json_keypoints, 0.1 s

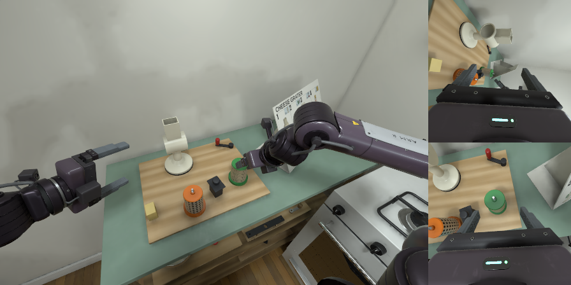R 470 -270 161, 56 1 -83, -1 -100 -2, 92. L 478 107 269, 62 -71 -32, 14 -30 94, 102. Base. Camera 135 -26 597, 71 -23 -66, -30 -95 0
{"right": {"points": [402.5, -271.0, 259.8, 470.9, -213.8, 161.9, 469.4, -325.8, 159.5]}, "left": {"points": [403.5, 192.8, 307.1, 486.8, 88.8, 326.2, 469.7, 125.6, 211.1]}, "base": [0.0, 0.0, 0.000]}

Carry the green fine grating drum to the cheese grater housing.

{"right": {"points": [409.6, -256.6, 241.2, 480.2, -202.3, 143.3, 476.1, -314.2, 142.2]}, "left": {"points": [411.0, 194.2, 289.2, 506.7, 100.2, 299.9, 459.0, 118.1, 189.1]}, "base": [-0.1, -0.1, 0.000]}
